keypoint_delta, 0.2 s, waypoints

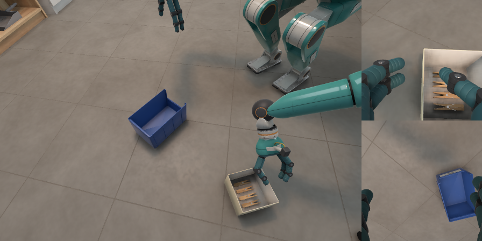R -68 363 735, 0 100 0, 53 0 -85, 126, tips 0 -75 146, 12 74 147, -12 74 147. L 276 621 169, 18 67 -72, -97 1 -23, 45, tips 0 32 145, 12 -30 146, -12 -30 146. Camera 763, -5 83 56, 100 6 0

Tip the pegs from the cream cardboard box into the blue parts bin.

R500501500 L500532488512501504488501498t500493500i500507500m500507500
